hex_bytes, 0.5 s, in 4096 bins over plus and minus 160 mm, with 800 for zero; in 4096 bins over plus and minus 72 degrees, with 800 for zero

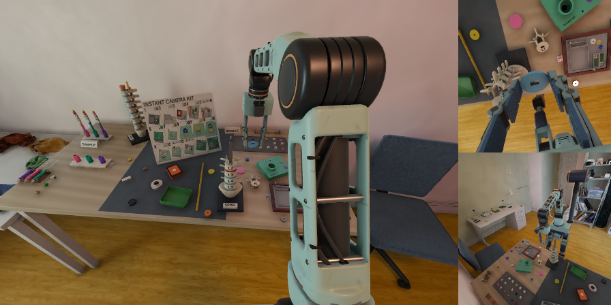R 95 405 570, 0 100 -1, 100 0 1, 46. Base. Camera 703, 0 63 77, 100 0 0

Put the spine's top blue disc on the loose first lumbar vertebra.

894949DA080480178AB81800800800
